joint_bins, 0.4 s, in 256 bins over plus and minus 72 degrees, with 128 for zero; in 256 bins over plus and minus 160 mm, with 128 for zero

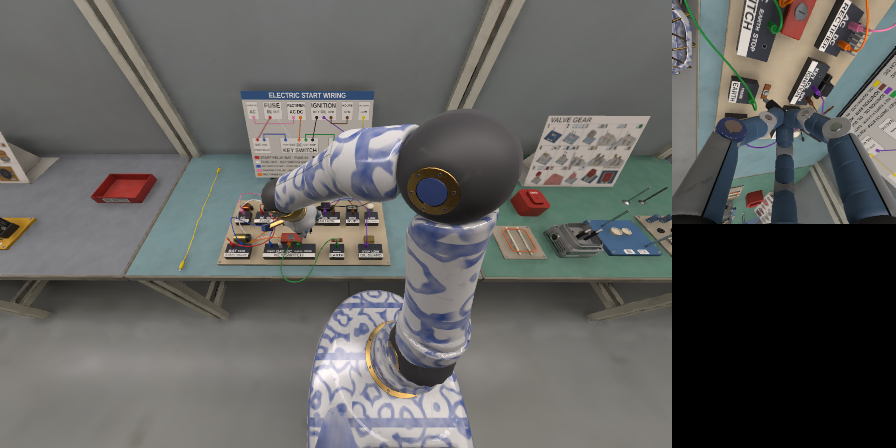R joints -13 15 37 123 -45 44 90, 407 235 206, 38 -10 -92, 91 -14 39, 0, tips 0 -8 147, 6 4 145, -7 5 145. Torso joints 576. Base. Head 0 55. Camera 12 151 770, 57 0 -82, 0 -100 0

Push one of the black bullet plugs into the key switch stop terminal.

106 150 116 134 78 126 188 0 128 129 128 128 128 128 128 128 128 128 128 128 128 128 128
